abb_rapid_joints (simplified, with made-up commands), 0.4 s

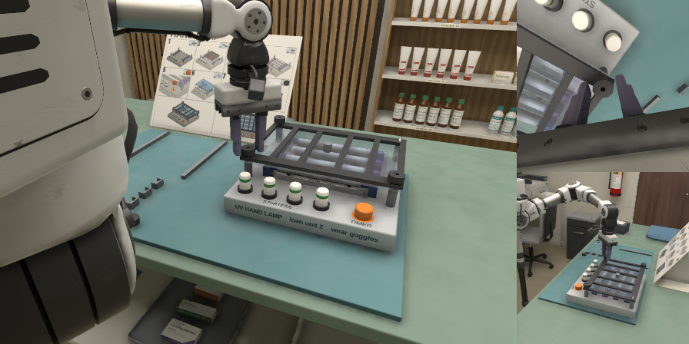R joints -62 108 90 108 73 84 -90, 707 53 117, 0 0 -100, -71 71 0, 35. Torso joints 620. Base. Camera 145 -184 394, 82 32 -48, 36 -93 1
MoveAbsJ [-62.2,108.3,89.8,108.5,72.5,84.5,-90.4], v10, fine, tool0;
g_MoveTo 35.1;
Set_torso [620.0];
Set_base [0.0,0.0,0.0];

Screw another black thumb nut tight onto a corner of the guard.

MoveAbsJ [-62.1,110.6,91.4,108.3,70.9,82.4,-111.9], v30, fine, tool0;
g_MoveTo 29.2;
Set_base [0.0,0.1,0.0];
